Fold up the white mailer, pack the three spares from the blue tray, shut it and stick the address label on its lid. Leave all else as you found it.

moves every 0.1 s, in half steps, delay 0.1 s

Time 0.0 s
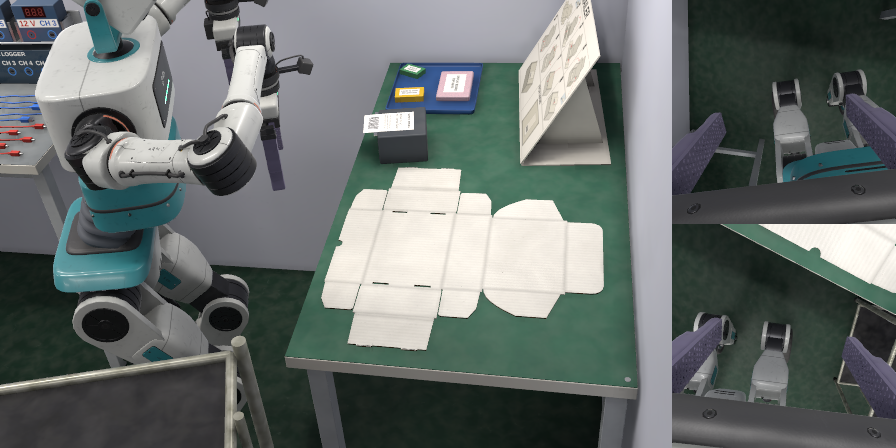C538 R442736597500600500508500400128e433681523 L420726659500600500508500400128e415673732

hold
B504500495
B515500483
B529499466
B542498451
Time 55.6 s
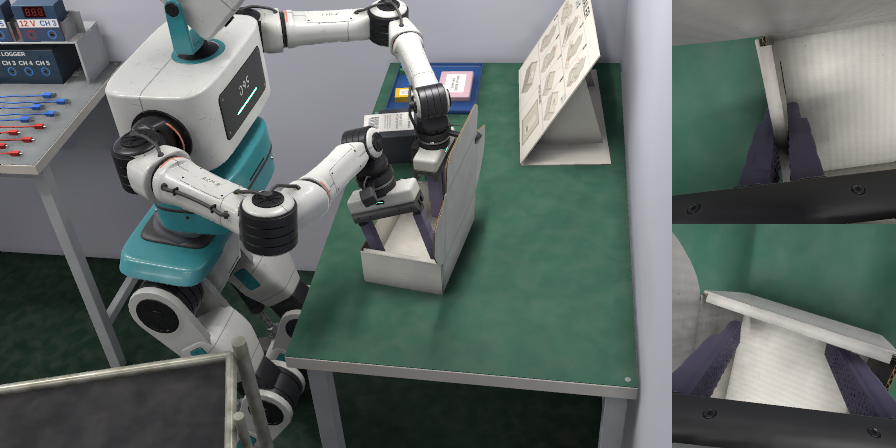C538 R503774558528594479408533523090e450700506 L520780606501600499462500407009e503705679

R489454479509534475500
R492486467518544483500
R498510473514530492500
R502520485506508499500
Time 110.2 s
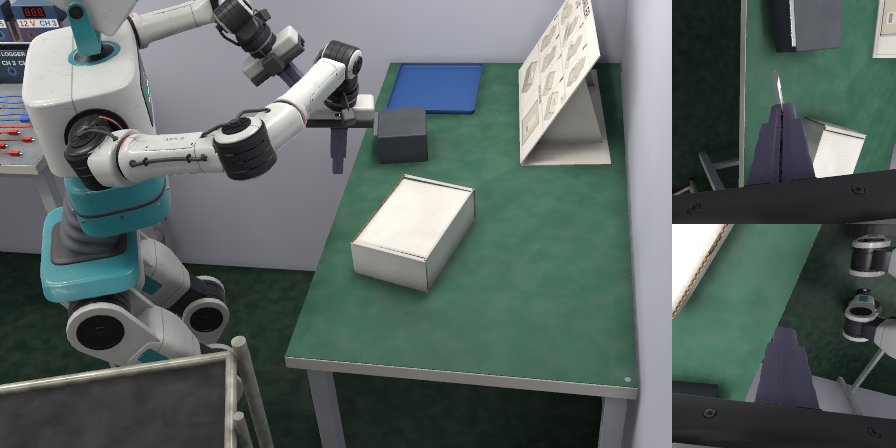C538 R470750610486598514401486497000e441685537 L463732645553585501585447502000e413699713

hold
hold
B503500496
B510500486
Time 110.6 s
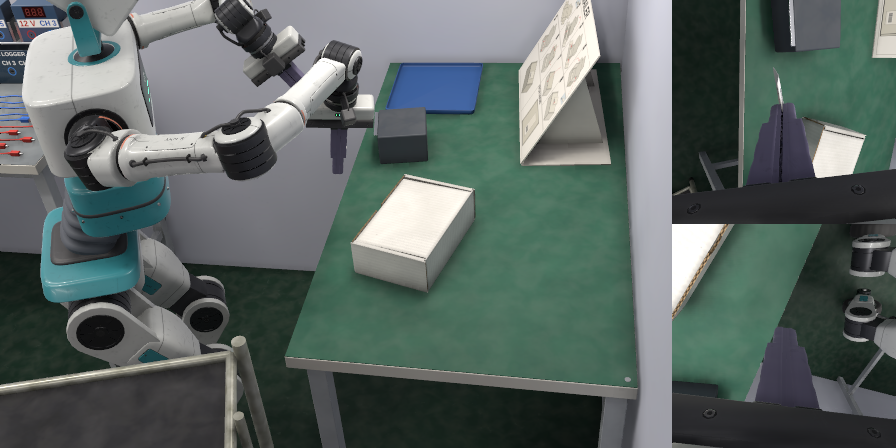C538 R470750610486598514401486497000e441685537 L464732644553585501585447502000e413699713

B520499472
R504502498 B530499458
R502502497 L504502498 B539498447
L502502497 B545498438
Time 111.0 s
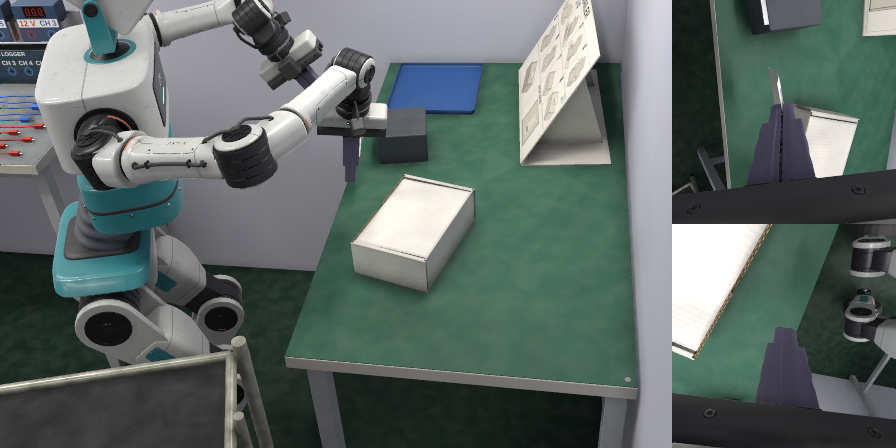C538 R476750602487598515401486505000e441685531 L473732636553585497584447496000e427699709

B550497431
B552497427
B551496428
L500500500500502500500 B548497432
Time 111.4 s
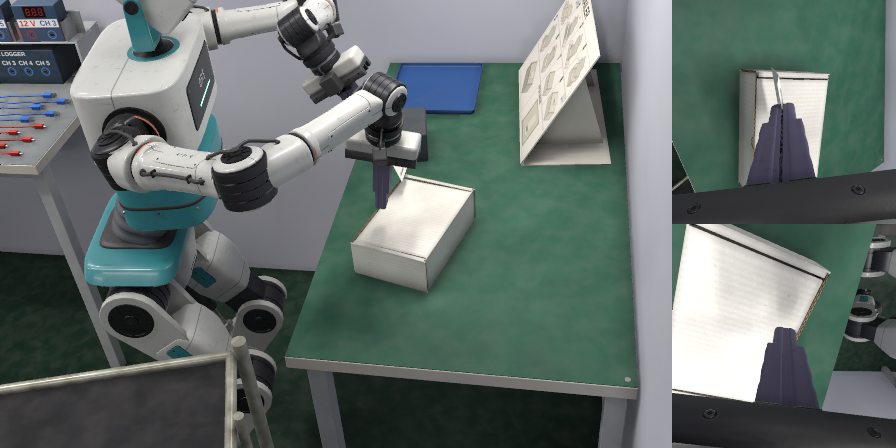C538 R491750578490598517404486525000e442685515 L495732612551585486582447478000e465699692

B543497439
B537498448
B529499460
B519499473
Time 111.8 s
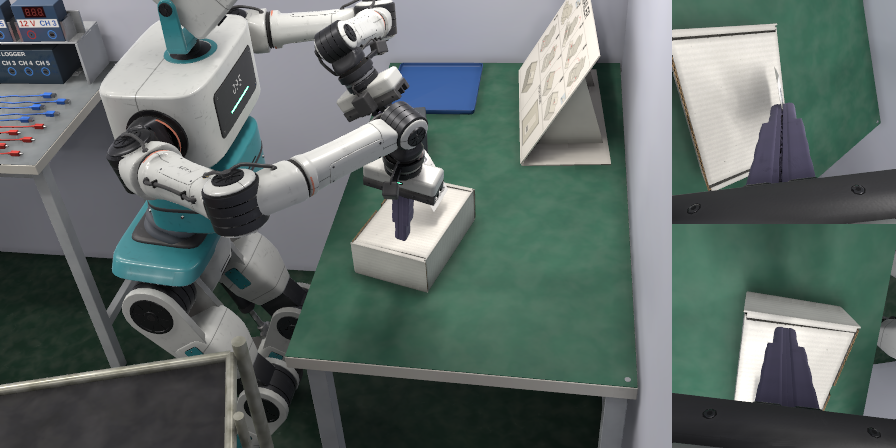C538 R500750551494598519411486544000e440685501 L511732584547585476576447462000e496699671

L498498503 B508500488
R499498502 L498498503
hold
hold
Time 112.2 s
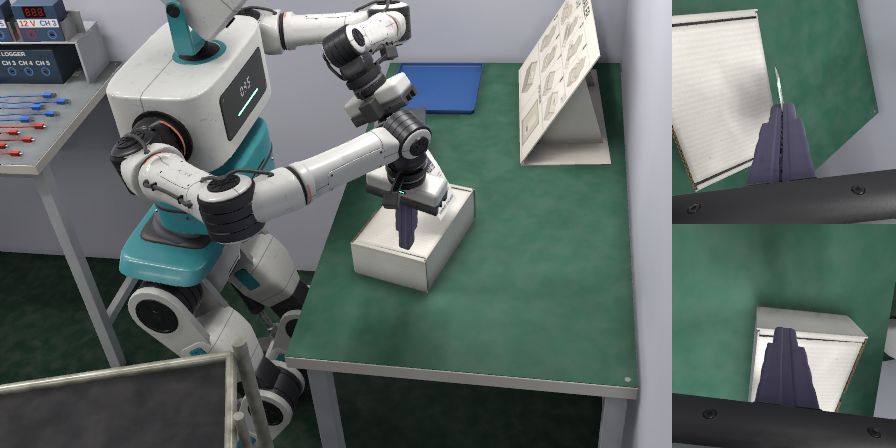C538 R501750547495598519413486547000e439685498 L513732580547585474574447459000e503699665

L501500498500498500500
R500500500 L500500500
L500500500500500500500
hold
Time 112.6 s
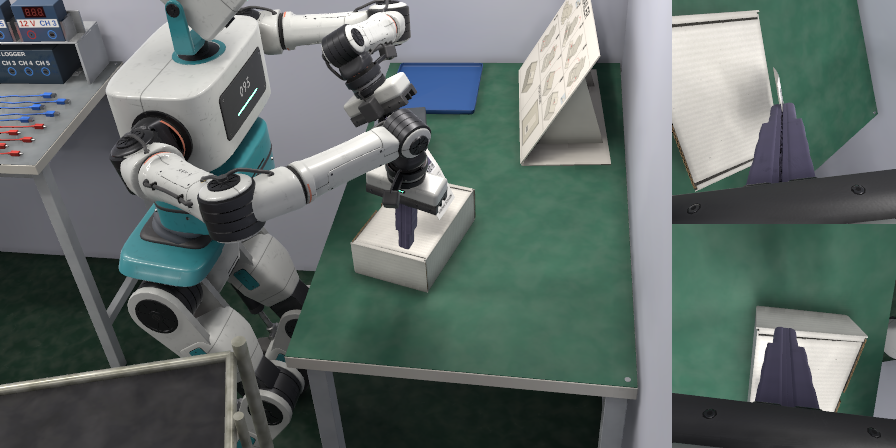C538 R501750547495598519413486547000e439685498 L513732580547585475574447460000e503699665

hold
hold
L483530504e501494510
L469560509500502500500e502506515
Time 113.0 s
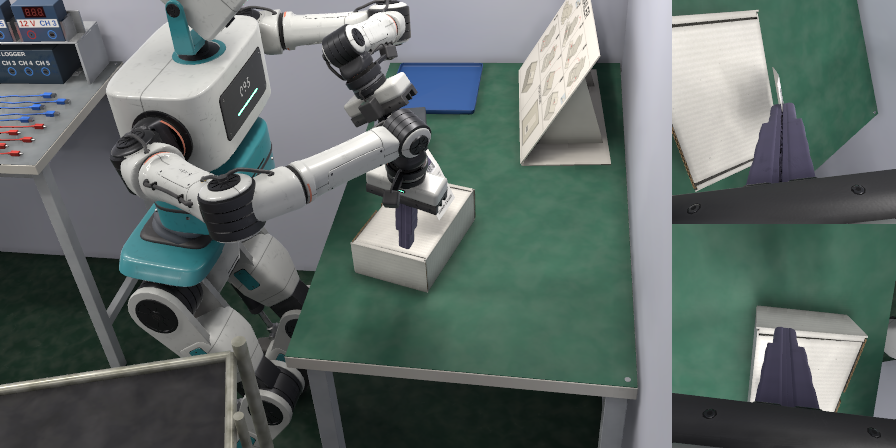C538 R501750547495598519413486547000e439685498 L513733580547585474574447460000e503699665

L463568517e501524517
R505502508 L461564521
R524506545498500503500 L464558520
R542510587495500504500 L468552518
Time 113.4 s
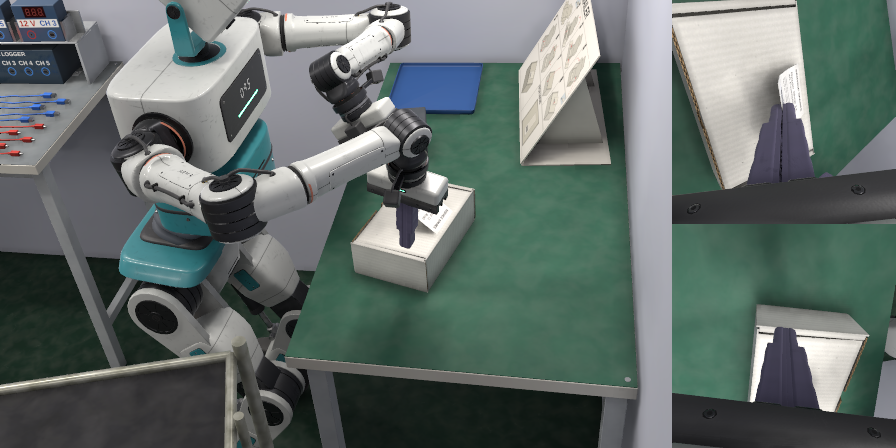C538 R502750549494598519413486547000e439686498 L504747583547585474574447459000e503703668

R552514610494500506500 L473550516
R552516605495500504500e575496599 L478542512
R543534586496500502500e556506584 L489524507
R530550561497502501500e541522563
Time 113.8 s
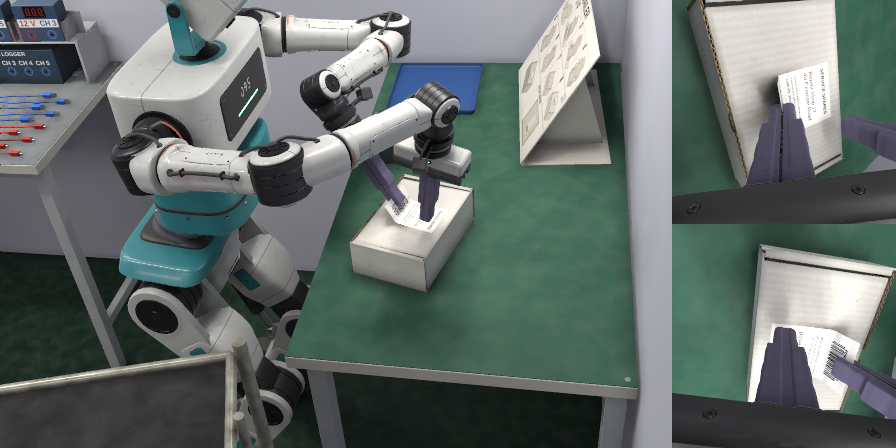C538 R512753569490598515413484547000e456685517 L499756586547585474574447459000e503708670

R515552533e520528529
R506540509 L498500499502500501520
R501522498
R501518498
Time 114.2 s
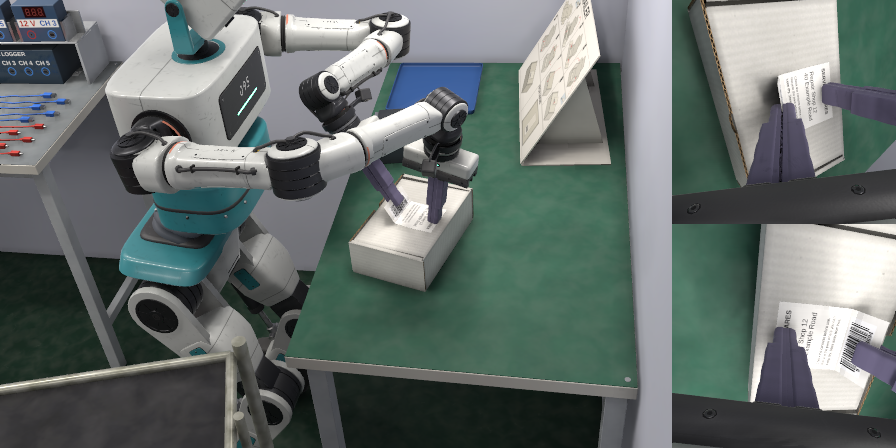C538 R516761577490599514414484548000e461689525 L499757587547585475574447459000e503708670

hold
L500500500
hold
hold
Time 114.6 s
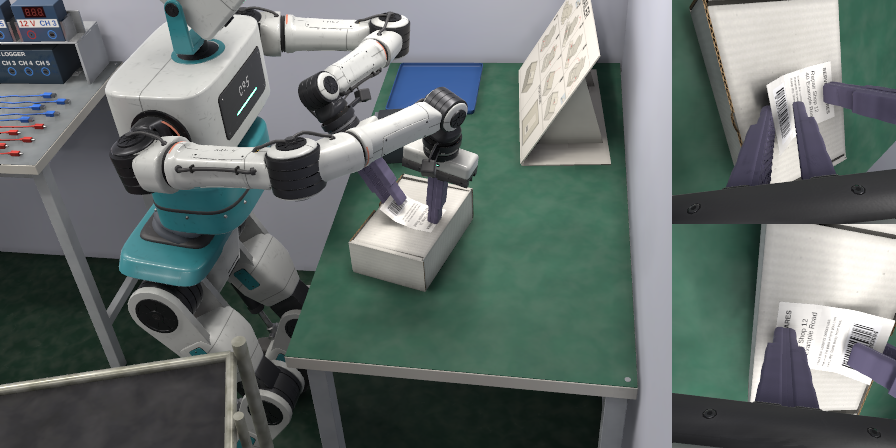C538 R516761577490599514414484548000e461689525 L498757587547585475574447459020e503708669

hold
hold
hold
L503502502
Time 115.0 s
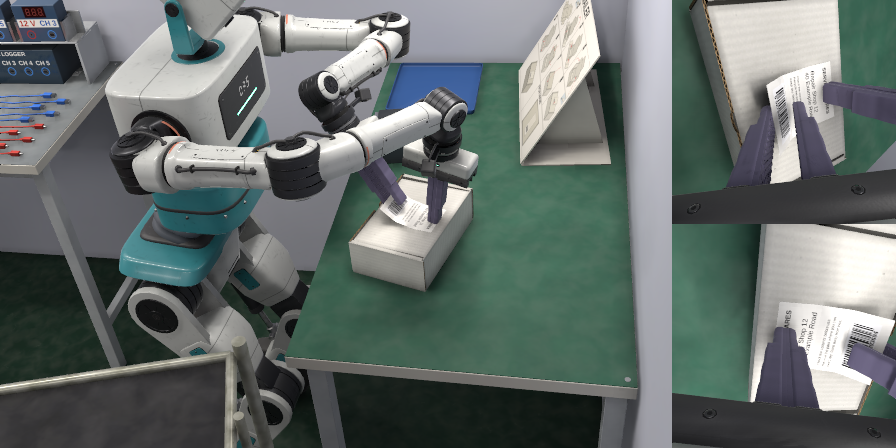C538 R516761577490599514414484548000e461689525 L498757587546585475574447459020e503708670

hold
hold
L493490507
L481476512
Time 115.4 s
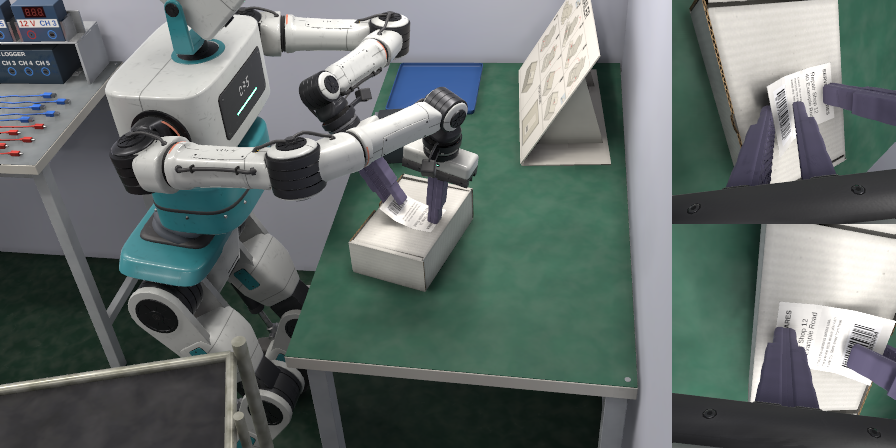C538 R516761577490599514414484548000e461689525 L498757587546585475574447459020e503708670

L469468516e504464498
R501514498 L465470526501500503507e505458508
R500502500 L493468552505500510500e502466546
R497488501 L531464578510500518512
